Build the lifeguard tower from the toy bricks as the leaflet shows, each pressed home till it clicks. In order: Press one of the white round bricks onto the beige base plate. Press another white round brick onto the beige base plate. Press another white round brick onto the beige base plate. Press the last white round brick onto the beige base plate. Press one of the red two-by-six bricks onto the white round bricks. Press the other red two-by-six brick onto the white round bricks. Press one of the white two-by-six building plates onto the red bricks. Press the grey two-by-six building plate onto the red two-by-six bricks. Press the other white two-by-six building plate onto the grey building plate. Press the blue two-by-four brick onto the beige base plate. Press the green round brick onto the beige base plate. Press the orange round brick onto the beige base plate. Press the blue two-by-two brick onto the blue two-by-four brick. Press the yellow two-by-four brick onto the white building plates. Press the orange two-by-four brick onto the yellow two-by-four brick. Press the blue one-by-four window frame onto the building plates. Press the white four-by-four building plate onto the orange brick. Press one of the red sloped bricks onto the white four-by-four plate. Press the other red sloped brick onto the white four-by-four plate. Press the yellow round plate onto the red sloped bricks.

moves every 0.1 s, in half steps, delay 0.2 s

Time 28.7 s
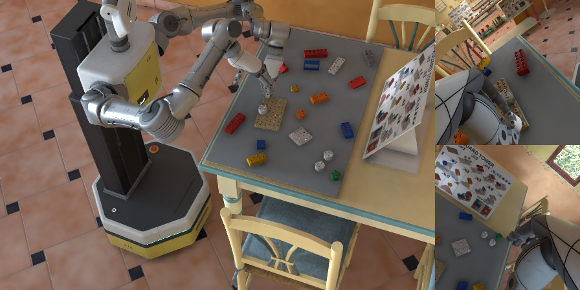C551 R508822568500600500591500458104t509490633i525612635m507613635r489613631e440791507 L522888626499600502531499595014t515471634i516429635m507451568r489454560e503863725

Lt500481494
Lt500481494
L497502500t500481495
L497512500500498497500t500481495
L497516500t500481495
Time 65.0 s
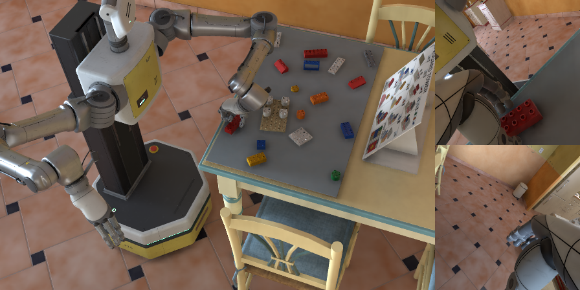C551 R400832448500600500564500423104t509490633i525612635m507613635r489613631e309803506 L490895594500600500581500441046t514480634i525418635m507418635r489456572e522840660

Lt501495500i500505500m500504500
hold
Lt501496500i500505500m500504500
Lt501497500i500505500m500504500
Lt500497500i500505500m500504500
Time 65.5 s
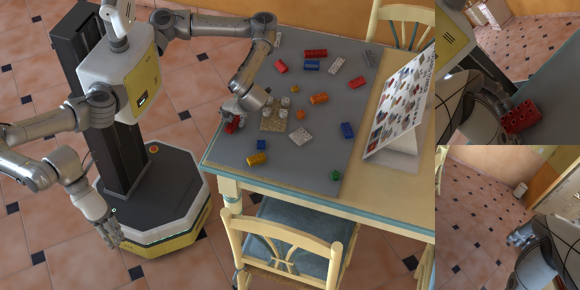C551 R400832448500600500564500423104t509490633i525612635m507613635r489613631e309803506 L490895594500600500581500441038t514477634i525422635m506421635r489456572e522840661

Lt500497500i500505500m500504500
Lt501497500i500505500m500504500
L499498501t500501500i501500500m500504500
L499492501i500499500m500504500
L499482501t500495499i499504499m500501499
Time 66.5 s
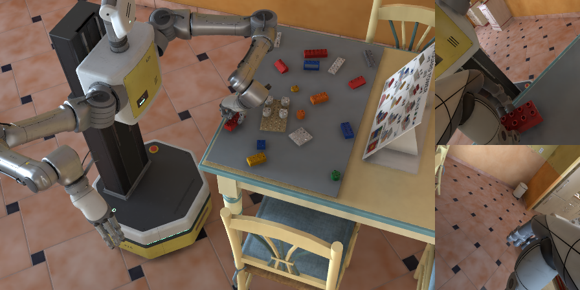C551 R400832448500600500564500423104t509490633i525612635m507613635r489613631e309803506 L491890594500600500581500441026t515471634i525429636m507428635r489456569e522836661

Lt503470489r500500497
Lt503470489r500499497
Lt503470489r500499497
L504498504500498500500t503470489r500499497
L527498516503490500500t503470489r500499497
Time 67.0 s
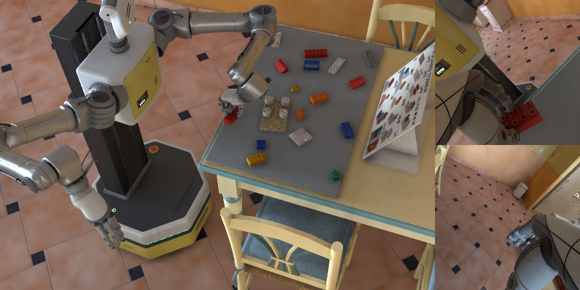C551 R400832448500600500564500423104t509490633i525612635m507613635r489613631e309804506 L490883594500600500581500441025t515471634i526429636m506429635r489456565e522831661

L554498526506480500500t503470489
L573498537506474500500t503470489r500499498
L579498543506472500500t502470489r500499499
L578498544507470499500t502470489e500490545
L573498545507470499500t502470489
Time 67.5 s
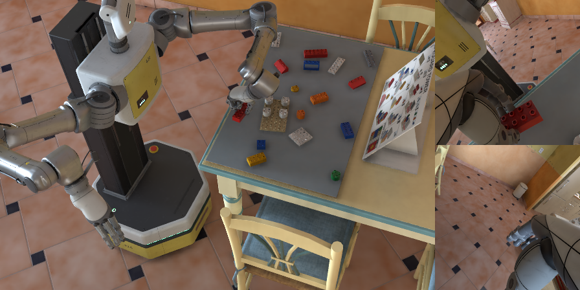C551 R400832448500600500564500423104t509490633i525612635m507613635r489613631e309804506 L500883599500600503587502451025t515471634i526429636m506429635r489454561e522831667

L568498545506470497500t502470489
L561500544506474497500t502470489
L545504534506480497500t502470489
L530508524503488497500t502470489
L516506513501494499500t502470489
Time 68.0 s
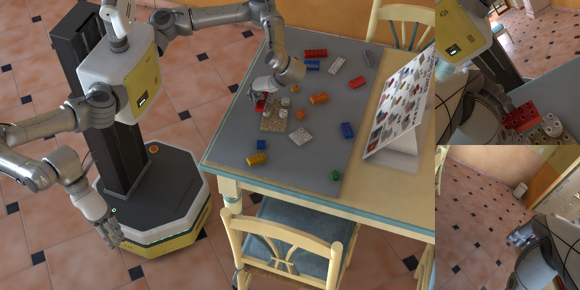C551 R400832448500600500564500423104t509490633i525612635m507613635r489613631e309804506 L519883610499600508597503476025t515471634i526429636m506429635r489454560e522830679

Lt502470490
L499498501501500499500t502470490
L497498503t502470489
Lt502470489m500514495
Lt502470489
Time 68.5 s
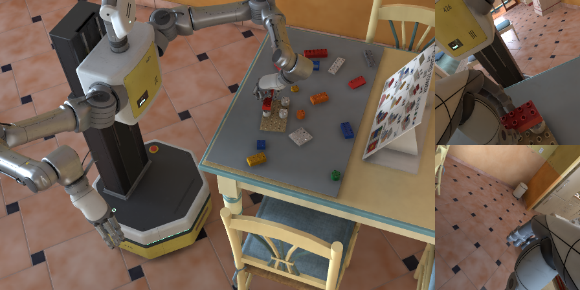C551 R400832448500600500564500423104t509490633i525612635m507613635r489613631e309804506 L523884613499599510598503482025t515471634i526430636m506429635r489454560e522831681

L499508501499500499500t502470489
L497518503t502470489
L497518503t502470489
L499512501t502470489
L499508501t502470489
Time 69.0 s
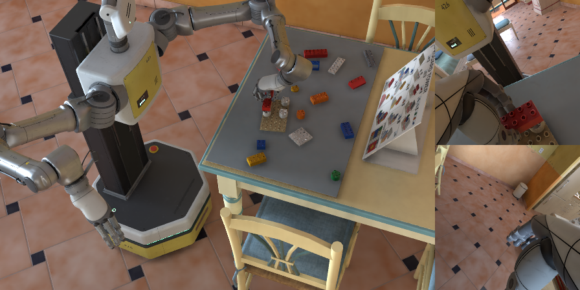C551 R400832448500600500564500423104t509490633i525612635m507613635r489613631e309804506 L523886613500600510598502482025t515471634i526430636m507429635r489454560e522832681

L499506501t502470489
Lt502470489
L499502504t502470489
Lt502470489
Lt502470489
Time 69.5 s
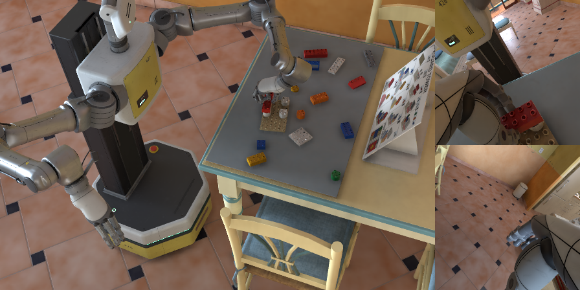C551 R400832448500600500564500423104t509490633i525612635m507613635r489613631e309803506 L523888613500600510598502482025t515471634i526430636m507429635r489454560e522833681

L500502503t503465486i497520493m499516493
L500506503t504458482i496524491m499520491
L500510503t504457480i496525490
L500512503t504457480
L500516503t504457480
L500520503t504457480e500504497
L500522503t505457480i497524491
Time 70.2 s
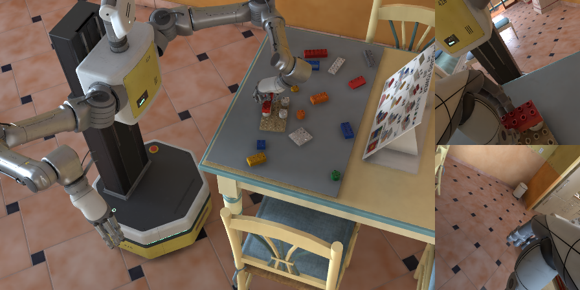C551 R399832448500600500564500423104t509490633i525612635m507613635r489613631e309803506 L523888613500600510598502482025t515471634i525430635m507429635r489454560e522833681

L500522503t505457480m498520491
L500524503t505457480
L500524503t505457480
L500524503499498501500t505457480
Lt505457480
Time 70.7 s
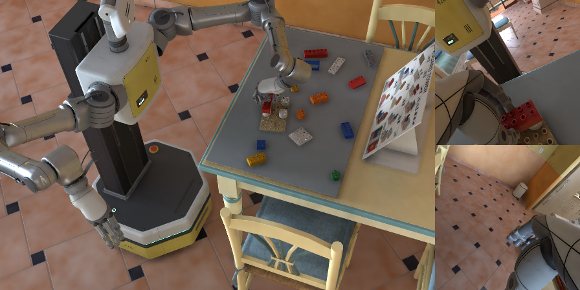C551 R399832448500600500564500423104t509490633i525612635m507613635r489613631e309803506 L523889613500600510598502482025t515471634i525430635m506429634r489454560e522833681

Lt505457480
L499522501t505459482i498523492m500519492
L499510501t504462484i498521493m500517493
L500498503t503471490i498515495m500513495
L500496503500500500500t501490498i498505499m499505499
Lt500501500i499500500m499500500
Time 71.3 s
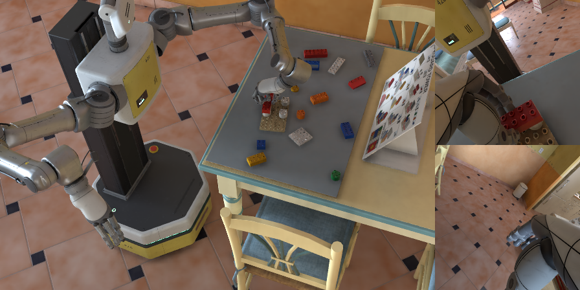C551 R399832448500600500564500423104t509490633i525612635m507613635r489613631e309803506 L523889613500600509598502482025t515471634i526430635m507429634r489454560e522833681

Li499500500
Li500499499m499499499
Lt500499499
Lt500501500i500497500m500497500
Lt499505499i500493500m500493500r500501503
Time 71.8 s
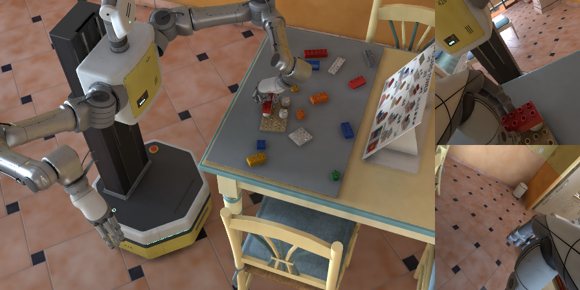C551 R400832448500600500564500423104t509490633i525612635m507613635r489613631e309803506 L523889613500600509598502482029t515474634i525428636m506428635r489454560e522833681

Lt499505500m501493500r500501506
Lt500503500i500496500m501496500
L499498501t500500501m501500501r500501506
L499488501r500501505
L500474503r500502504
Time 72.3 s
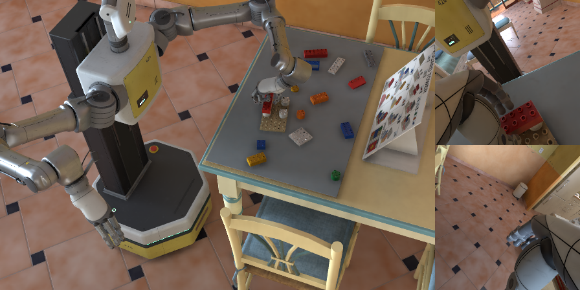C551 R400832448500600500564500423104t509490633i525612635m507613635r489613631e309803506 L523889613500600509598502482041t514478633i525421635m506420634r489455565e522833681

L500460503t500499500i501501500
L499454504r500501501
L497468503
L499486501
hold
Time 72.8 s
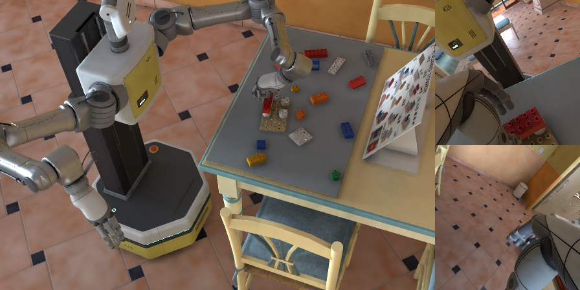C551 R400832448500600500564500423104t509490633i525612635m507613635r489613631e309803506 L523882613500600509598502482039t514477634i526422635m507422635r489457571e522830682

hold
L515498524500484500500t500502500i500498500m500498500
L532496547500470497500t499503500i500496500m500497500e491488551
L541496561500462497500m500497500
L541496561500462497500
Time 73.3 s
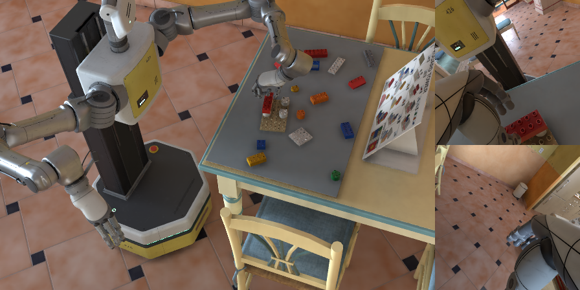C551 R400832448500600500564500423104t509490633i525612635m507613635r489613631e309803506 L524880614499600509599502486039t514477634i526422635m507421635r489457571e521829683

L541500558499462499500
L542500557499462499500
L542500557500462497500
L542498560500462497500e481488549
L541500561500462497500
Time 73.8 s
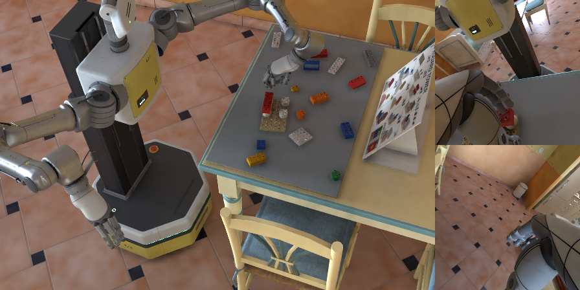C551 R400832448500600500564500423104t509490633i525612635m507613635r489613631e309803506 L535880629498600509598500520045t514480634i526418635m507418635r489457571e518827699

L539500560499462496500
L541502558497462497500
L541500558499462499500
L541502558500462497500
L541500558499462496500
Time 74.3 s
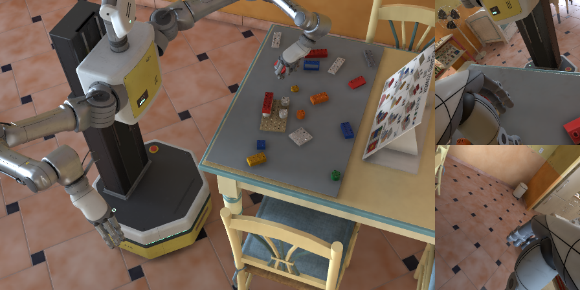C551 R400832448500600500564500423104t509490633i525612635m507613635r489613631e309803506 L546880643497600507585498552045t514480634i526418635m507418635r489457571e513825712

L541500558499462496500
L541500558497462497500e480492531
L541502558497462497500e479492530
L541502558499462496500e482494527
L539502560499462496500
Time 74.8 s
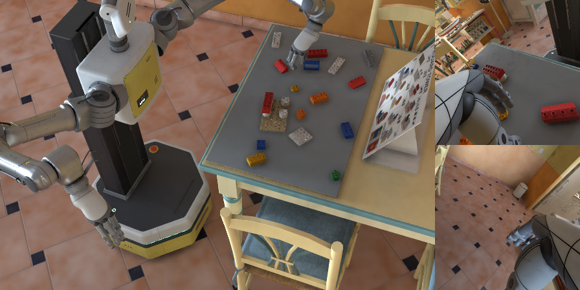C551 R400832448500600500564500423104t509490633i525612635m507613635r489613631e309803506 L557880658497600505562498578045t514480634i526418635m507418635r489457571e507824722

L541500558499462496500
L539500557497462497500
L539502557497462497500
L539506557497462497500
L537510554499464496500
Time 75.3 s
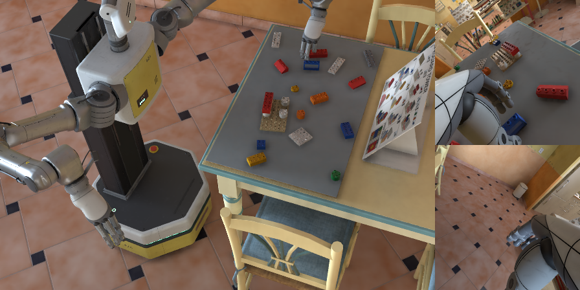C551 R400832448500600500564500423104t509490633i525612635m507613635r489613631e309803506 L568881673498600502532498595045t514480634i526418635m507418635r489457571e502824729

L532512547499470496500
L524510535499478496500e493498507
L513506518500486497500
hold
L499498501
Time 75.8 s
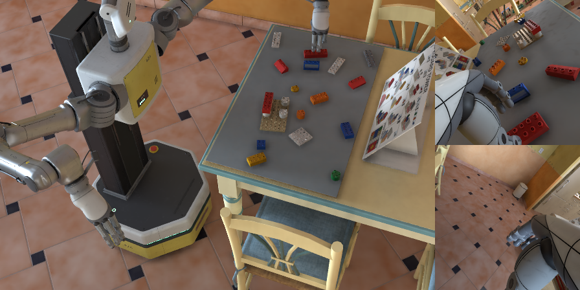C551 R400832448500600500564500423104t509490633i525612635m507613635r489613631e309803506 L577884685499600500504500600045t514480634i526418635m507418635r489457571e499824733

hold
L497504500
L497528500499502499500
L497550500
L497550500
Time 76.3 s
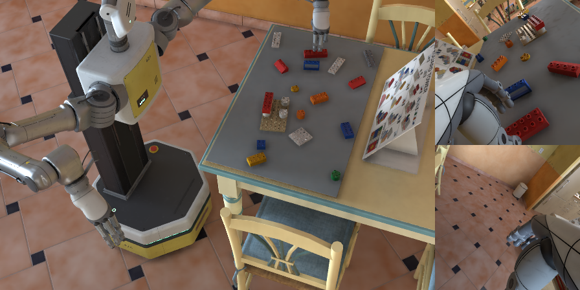C551 R400832448500600500564500423104t509490633i525612635m507613635r489613631e309803506 L578885686500600500501500600045t514480634i526418635m507418635r489457571e499824733

L499534499
L499520499
L497512500
hold
hold
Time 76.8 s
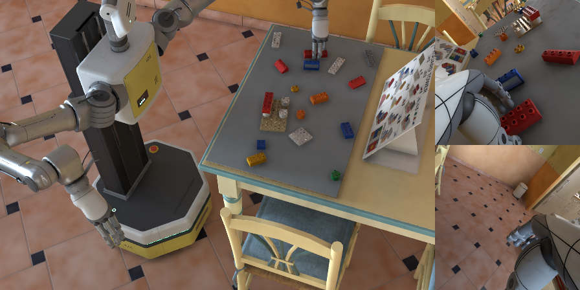C551 R400832448500600500564500423104t509490633i525612635m507613635r489613631e309803506 L578895686500600500502500600045t514480634i526418635m507418635r489457571e500828733

Lt500498500i500502500m500502500
Lt501494500i500505500m500505500
Lm500505500
Li500505500m500505500
Lt501496500i500505500m500505500
Li500505500m500505500
Lt501496500i500505500m500505500
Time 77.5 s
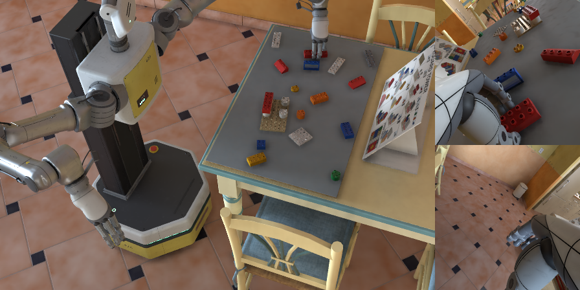C551 R400832448500600500564500423104t509490633i525612635m507613635r489613631e309803506 L578896686501600500502500600035t514474634i526423635m507424635r489457571e500828733

Lt500501500i500505500m500501500
Lt501489498i499505499m500505498r500499499
Lt502477493i498509497m499510496r500500497
Lt504467488i498513495m499514494
L499490501t503470489r500500497
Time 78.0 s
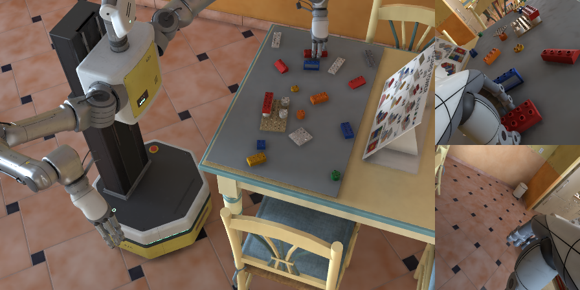C551 R400832448500600500564500423104t509490633i525612635m507613635r489613631e309803506 L578895686501600500502500600029t515473634i526429636m507428636r489457571e500828733

L499482501t503470489i498516495m500516494r500500497
L497468500t503471490r500500497
L499460499t503471490r500499497
L499450501t503470489r500499497
L499448501t503470489r500499497e501478496
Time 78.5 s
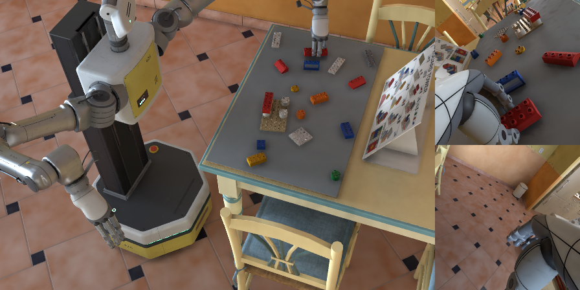C551 R400832448500600500564500423104t509490633i525612635m507613635r489613631e309803506 L578892686501600500502500600025t515470634i526428635m507428635r489457566e499827733

L499462501t503470489r500499497
Lt503470489
Lt503470489r500499498
Lt503470489r500498499
L496498496500498500500t503470489
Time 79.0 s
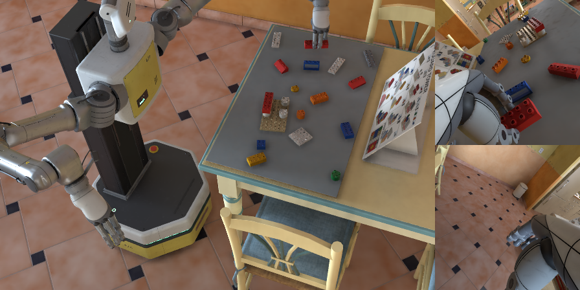C551 R400832448500600500564500423104t509490633i525612635m507613635r489613631e309803506 L578883686501600500502500600025t515470634i526429635m508428635r489455561e499823733

L486490475500486500500t503470489
L472484452500474500500t503470489
L462482436500466500500t503470489
L461484429500464500500t503470489
L462490428499462499500t503470489
